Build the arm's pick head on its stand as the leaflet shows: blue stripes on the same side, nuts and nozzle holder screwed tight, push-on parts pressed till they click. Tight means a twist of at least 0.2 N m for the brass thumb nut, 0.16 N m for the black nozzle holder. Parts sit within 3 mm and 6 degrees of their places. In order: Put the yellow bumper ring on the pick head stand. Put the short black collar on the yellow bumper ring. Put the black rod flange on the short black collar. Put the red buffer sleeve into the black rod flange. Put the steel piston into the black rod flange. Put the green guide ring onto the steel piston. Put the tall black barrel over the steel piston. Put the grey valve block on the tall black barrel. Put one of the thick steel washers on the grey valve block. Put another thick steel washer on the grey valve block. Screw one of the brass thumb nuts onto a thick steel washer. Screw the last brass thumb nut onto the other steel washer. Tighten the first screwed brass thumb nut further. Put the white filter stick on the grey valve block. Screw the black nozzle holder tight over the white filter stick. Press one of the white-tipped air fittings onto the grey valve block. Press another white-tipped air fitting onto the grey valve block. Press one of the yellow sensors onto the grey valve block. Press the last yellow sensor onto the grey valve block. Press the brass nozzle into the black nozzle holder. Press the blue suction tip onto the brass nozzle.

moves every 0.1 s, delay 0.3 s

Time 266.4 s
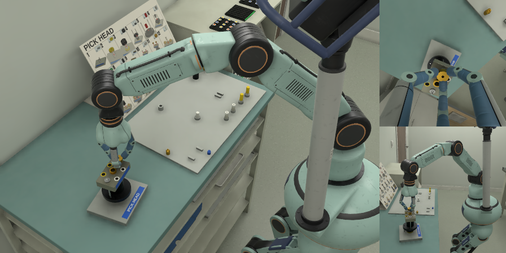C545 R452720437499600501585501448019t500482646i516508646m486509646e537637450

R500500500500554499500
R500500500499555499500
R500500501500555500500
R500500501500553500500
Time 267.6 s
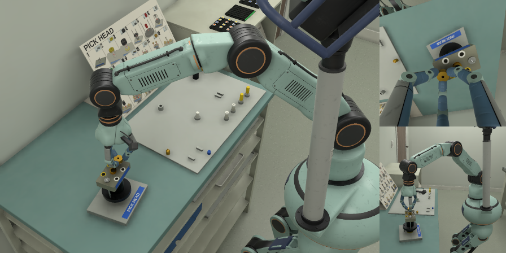C545 R452720437501600499400501495019t500482646i516508646m485508646e536638451

R500500500500553500500
R500500500500554500500
R500500500500554500500
R500500500500555500500
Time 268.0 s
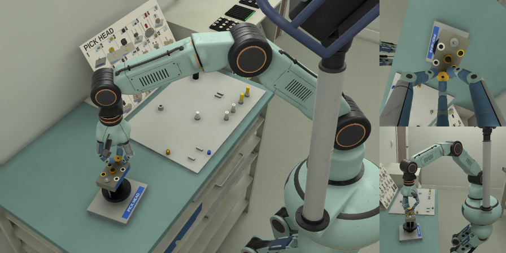C545 R452720437500600499422501562019t500482646i516508646m485508646e536637451

R500500500500553500500
R500500500500554500500i489496495
R500500500500555500500
R500500499500554500500
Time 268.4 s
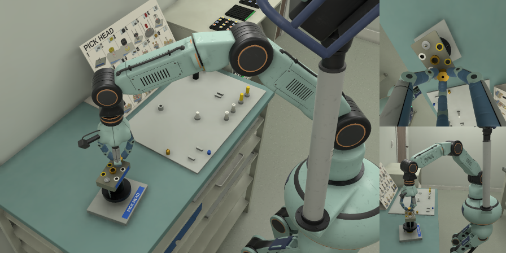C545 R452721437499600499501501600019t500482646i516508646m485508646e537636451

R500500499500554500500
R500500500500551500500
R500500500500530500500
R500500500500511500500
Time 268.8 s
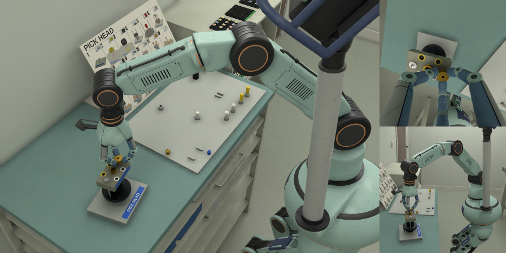C545 R452721437499600500574501567019t500482646i515509646m485508646e537636451

hold
hold
R500500500500499500500t500506498i492497497m507495497
R500500500500496500500t500502499i497499499m502498499
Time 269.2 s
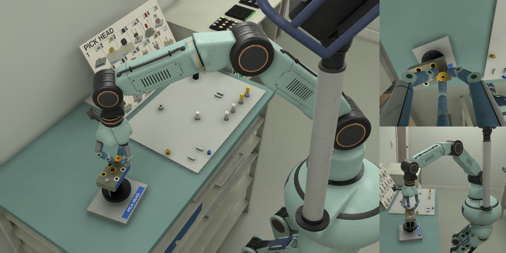C545 R452721437499600500594501534019t500482646i515509646m485508646e537636451

R500500500500489500500t500499500i501500500m499501500
R500500500500479500500t500497500i503501500m498502500
R500500500500465500500i502501500
R500499500501453500500t500499500
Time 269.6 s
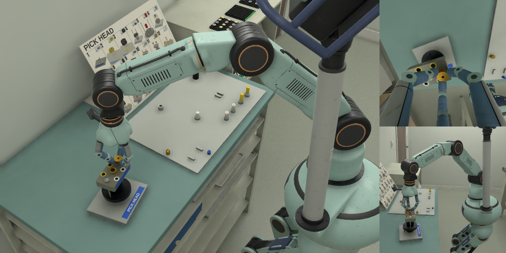C545 R452720437499600500593501537020t500482646i515509646m485508646e537636451

R500499500501449500500
R500499500500448499500i501500500m499501500
R499500501500448499500m498501500
R499500501500447500500t500499500
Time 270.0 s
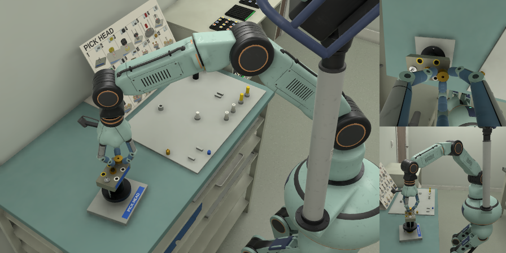C545 R452720437499600500564501577025t500479646i518511646m483510646e537636451

R500500500500447500500i501501500
R501500500500448500500t500499501
R500500500500447500500
R500500500500446500500
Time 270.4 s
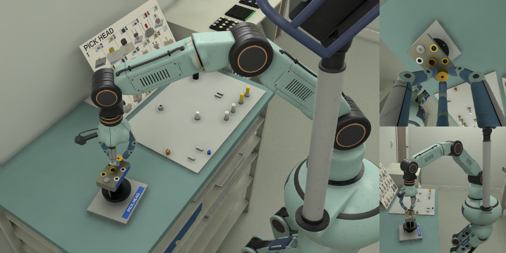C545 R452720437499600500490500600027t500479646i518511646m481511646e537637451

R500500500500446500500
R500500500500447500500
R500500500500448500500
R500500500500447500500
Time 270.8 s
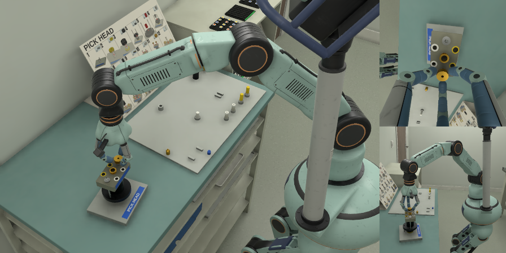C545 R452720437499600500416500554028t500478647i519511647m481511646e537637451

R500500500500446500500
R500500500501448500500
R500501500501447500500
R500501500500447500500
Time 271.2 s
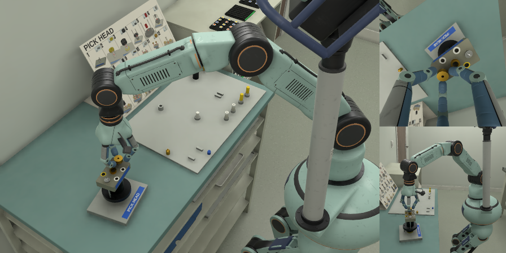C545 R452720437500600499402500478028t500478647i519511647m481511646e537637451

R500500500500447500500
R500500500500448500500
R500500499500448500500
R500500500500447500500
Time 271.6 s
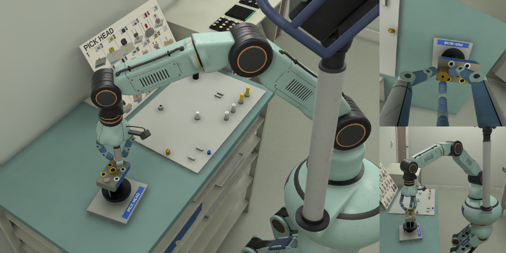C545 R452720437500600500439500420028t500478647i519511647m481511646e536637451

R500500500500447500500
R500500500500447500500
R500500500500448500500
R500500500500448500500
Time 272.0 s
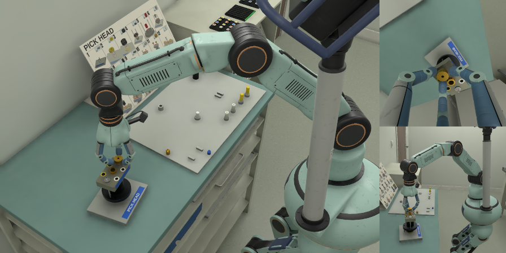C545 R452720437500600500524500403028t500478647i519511647m481511646e536637451

R500501500500448500500
R500501500500450501500
R500500500500468501500
hold
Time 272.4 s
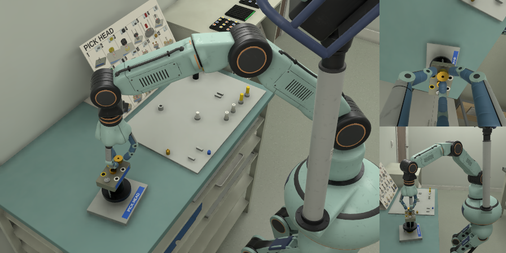C545 R452720437500600500580500440028t500478647i519511647m481511646e536637451

R500500500
hold
Rt500506500i496497500m504498500
hold
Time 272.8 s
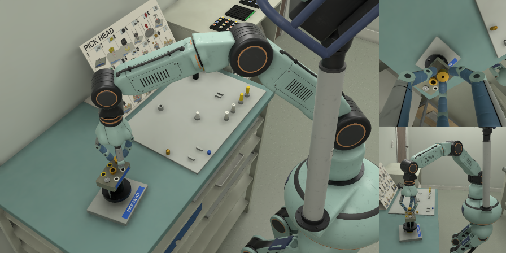C545 R452720437500600500599500484028t500478647i519511647m481511646e537637451

Rt500505500i496497500m504498500
Rt500502499i499499499m501499499
Rt500505497i495497497m505497497
Rt500508496i491495495m509494495
R500500500500503500500t500510496i489494495m511493495
